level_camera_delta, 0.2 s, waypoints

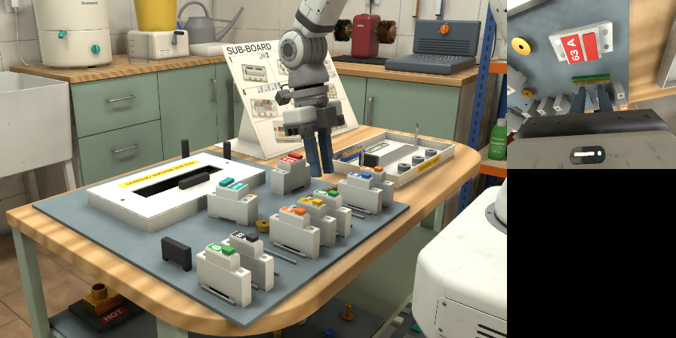R 126 302 843, 17 97 -20, 79 -1 62, 22. Base. Camera 373, 0 34 94, 100 1 0

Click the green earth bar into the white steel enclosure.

R500505500500500501500 B500500500
